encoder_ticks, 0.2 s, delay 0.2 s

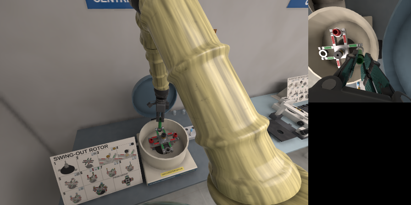R joints 137 -12 -11 113 -145 30 -98, 683 -236 261, 0 0 -100, 92 -39 0, 18. Torso joints 774. Base. Camera 133 -25 855, 75 -23 -62, -29 -96 0
3612,1908,1921,3334,399,2391,929,18,774,0,0,2048

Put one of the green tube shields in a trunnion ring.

3602,1913,1923,3333,402,2381,926,0,774,0,0,2048
